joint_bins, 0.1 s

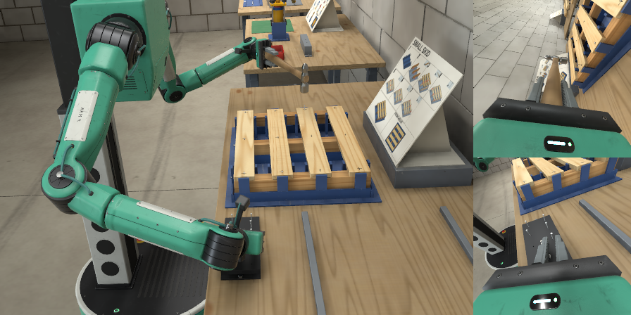R joints -17 55 15 79 -60 89 -101, 404 -528 42, 21 86 -46, 97 -24 -1, 14. L joints -1 28 25 103 115 -81 22, 505 365 217, 43 -90 1, 0 -1 -100, 35. Torso joints 643. Base. Camera 449 -1526 749, -5 89 -45, 100 3 -6

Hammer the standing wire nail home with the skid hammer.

128 128 128 128 128 128 128 32 129 127 128 128 130 128 128 2 128 128 128 128
